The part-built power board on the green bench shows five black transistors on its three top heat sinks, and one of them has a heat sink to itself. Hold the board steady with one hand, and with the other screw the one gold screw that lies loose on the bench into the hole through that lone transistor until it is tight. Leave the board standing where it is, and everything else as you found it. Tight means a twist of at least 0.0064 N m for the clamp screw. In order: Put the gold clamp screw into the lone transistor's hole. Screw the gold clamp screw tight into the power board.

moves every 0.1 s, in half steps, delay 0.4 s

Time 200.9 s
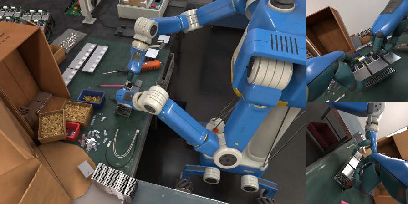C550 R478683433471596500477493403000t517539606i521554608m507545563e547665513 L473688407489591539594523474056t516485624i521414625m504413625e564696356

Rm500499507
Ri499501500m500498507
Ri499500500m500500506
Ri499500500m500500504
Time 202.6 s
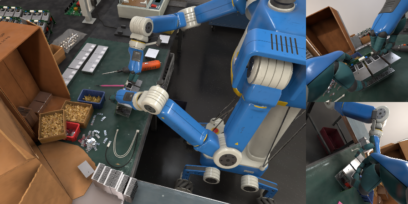C550 R478683433472596500499499400000t518538605i519556607m506543573e543660512 L473688407489591539594523474056t516485624i521414625m504413625e564696356

R500502502
Lt502465491
R500500500
hold
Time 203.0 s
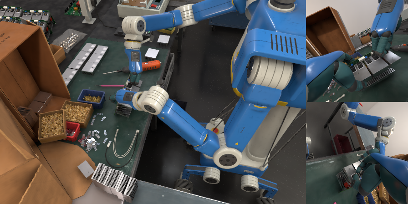C550 R478683433474597500520505402000t518536606i519558607m506543574e540656509 L473688407489591539594523474056t516485624i521414625m504413625e564696356

hold
Rt500502500i500498500
Rt500504500i500496500
Ri500495500
Rt500500501i500495500
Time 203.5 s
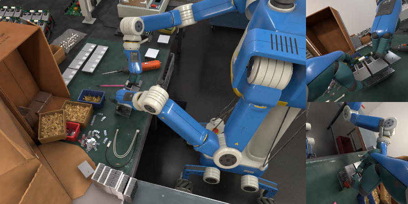C550 R478684433475597500521506403000t518536606i519558608m506543574e539656509 L473688407489591539594522474056t516485624i521414625m504413625e564696356

Rt500499500i500500499
Rt501503498i501497498m500500499
Rt501507496i501494496m500500497
Rt501509495i502492495
Rm500500497
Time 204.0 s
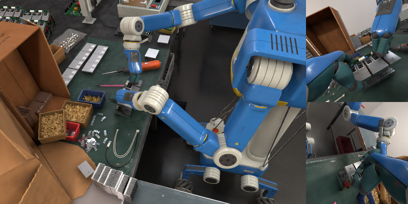C550 R478683433475597500521506402000t518538607i519554608m506543574e539656509 L473688407489591539594522474056t516485624i521414625m504413625e564696356

Rt501510495i501491495m500500497
R502498500498504502500m500500497
R502498500496512502500m500500497
R500498502494520500500m500500497
R500498502492526501500
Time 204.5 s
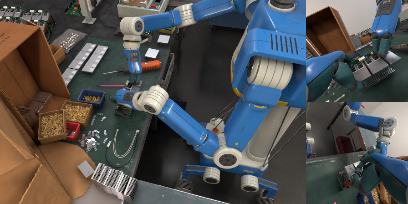C550 R478684433475597500521506402000t518538606i521554607m506543571e539656509 L473688407489591539594522474056t516485624i521414625m504413625e564696356

R500498502492530503500m500500497
R500498502492530503500
R500498502490530503500
R500498502490528503500i502490494m500501499
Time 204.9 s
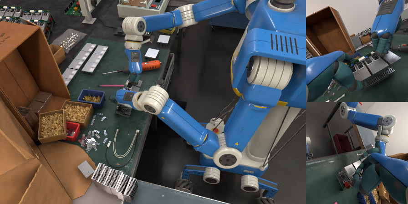C550 R478683433474597500513504401000t517538606i519554608m506544567e541657510 L473688407489591539594522474056t516485624i521414625m504413625e564696356

R502498502492524503500
R502500500496520502500
R500500500498512500500
R500500500498504500500
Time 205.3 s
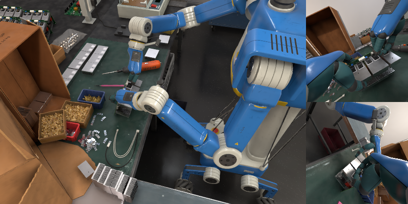C550 R478683433472596500491497400000t517539606i519554608m507544564e545662513 L473688407489591539594522474056t516485624i521414625m504413625e564696356

hold
hold
Rt502507496i501493496
Rt500502499i500498499
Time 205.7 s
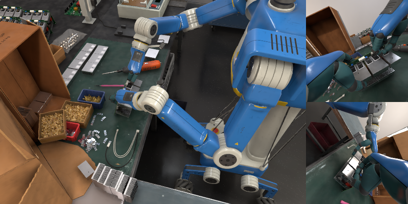C550 R478683433471596500477494403000t517539606i519554608m507545563e547665514 L473688407489591539594522474056t516485624i521414625m504413625e564696356

Rt500498500i500501500
Rt500496500i500504500
Rt500495500i500505500
R502498500t500497500m500500501
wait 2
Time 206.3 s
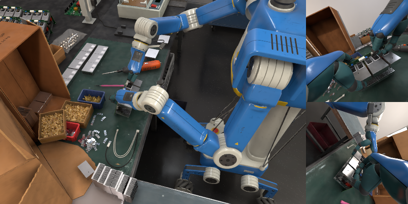C550 R478683433471596500477493403000t517538606i519554608m507545563e547665514 L473688407489591539594522474056t516485624i521414625m504413625e564696356

Ri499501500m500499503
Rm500499505
Rm500500506
Rt501500501m500500506
Rm500500502
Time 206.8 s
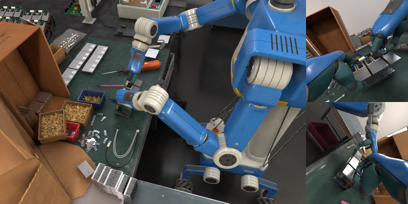C550 R478684433471596500477493403002t517535606i519559608m506544565e547665514 L473688407489591539594522474056t516485624i521414625m504413625e564696356

Rm500500502 Lt500476496i500517499m500510499
R502496500m500500502 Lt500494500i500504500m500502500
R502494500 L502502500t500501500i500498500m500499500
R502492500 L502498500t500503500i500497500m500496500
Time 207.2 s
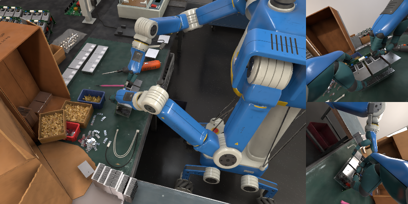C550 R478683433471596500477493403002t517535606i518560608m507543572e547665514 L473688407489591539594522474056t516485624i521414625m504413625e564696356

R504488502 L502494500t500508499i499494500m500494500
R510482503 L502492502t500524499i499482499m500482500
R519474506m500500501 L502492502t500519500i500487500m500487500
R529464512 Lt500509500i500498500m500497500
R538456517
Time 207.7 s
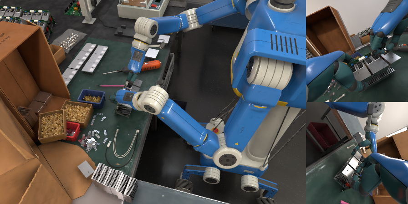C550 R478683433471596500477493403002t518535607i518560608m507543573e547664514 L473688407489592539594522474063t516488624i521411625m504410626e564696356

R544452520 L502494502m500504499
R542454521 L502492502
R536462517 L506484500m500501500
R525474510 L508474499
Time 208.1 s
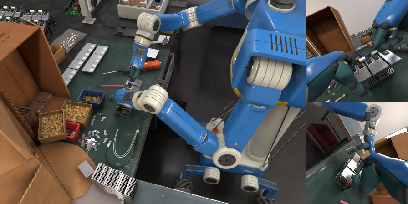C550 R482678434471596500477493403002t518535607i518560608m507543574e547664516 L473687407490591539594522474096t515508624i521397625m504397626e563696356

R512486505 L512462497
R504494502 L514458495
L517456493
L523454488
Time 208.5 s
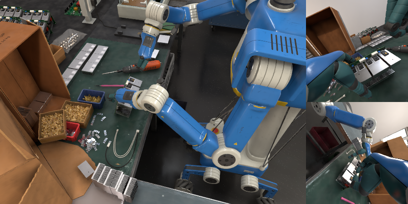C550 R490669438471596500477493403002t518535607i518560608m507543574e549662521 L473686407490591539594522474091t516506625i521400626m504401625e563696356

L529454482
L532458477
L526468480
L519478486
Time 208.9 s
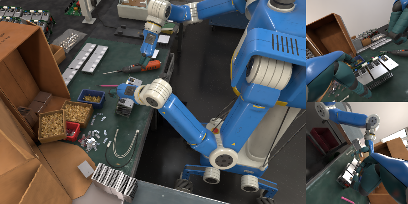C550 R491667439471596500477493403002t518535607i518560608m507543574e549661522 L476678405489591539594522474090t516506625i521400626m504401626e559695355

L511488493
hold
hold
hold
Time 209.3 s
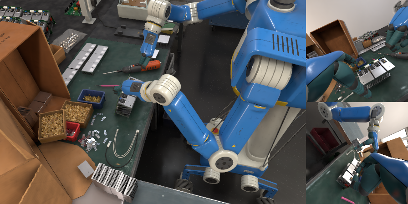C550 R491667439471596500477493403002t518535607i518560608m507543574e549661522 L482669401489591539594522474090t516506625i521400626m504401626e558693351

hold
hold
hold
R504496502
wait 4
